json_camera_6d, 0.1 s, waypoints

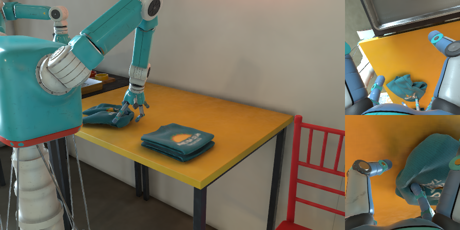R -168 4 1407, -21 82 54, -76 -48 44, 45, tips 0 -29 123, 96 0 108, 0 30 123, -96 0 108. L -511 -258 1618, 1 93 36, 13 -35 93, 100, tips 0 57 123, 96 0 108, 0 -56 123, -96 0 108. Base. Camera 534, -1 -93 -36
{"right": {"position": [-0.168, 0.004, 1.407], "rotation": [-0.616, 0.318, -0.721, -0.759, -0.483, 0.436], "gripper": 0.045, "thumb": [0.000, -0.029, 0.123], "index": [0.096, 0.000, 0.108], "middle": [0.000, 0.030, 0.123], "ring": [-0.096, 0.000, 0.108]}, "left": {"position": [-0.511, -0.258, 1.618], "rotation": [-0.991, -0.040, 0.126, 0.132, -0.354, 0.926], "gripper": 0.100, "thumb": [0.000, 0.057, 0.123], "index": [0.096, 0.000, 0.108], "middle": [0.000, -0.056, 0.123], "ring": [-0.096, 0.000, 0.108]}, "base": [0.000, 0.000, 0.000]}

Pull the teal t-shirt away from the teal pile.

{"right": {"position": [-0.167, 0.004, 1.407], "rotation": [-0.616, 0.318, -0.720, -0.759, -0.483, 0.436], "gripper": 0.046, "thumb": [0.000, -0.030, 0.123], "index": [0.097, 0.000, 0.107], "middle": [0.000, 0.030, 0.123], "ring": [-0.097, 0.000, 0.108]}, "left": {"position": [-0.508, -0.257, 1.617], "rotation": [-0.990, -0.050, 0.130, 0.139, -0.355, 0.925], "gripper": 0.098, "thumb": [0.000, 0.053, 0.123], "index": [0.096, 0.000, 0.109], "middle": [0.000, -0.054, 0.123], "ring": [-0.096, 0.000, 0.109]}, "base": [0.000, 0.000, 0.000]}
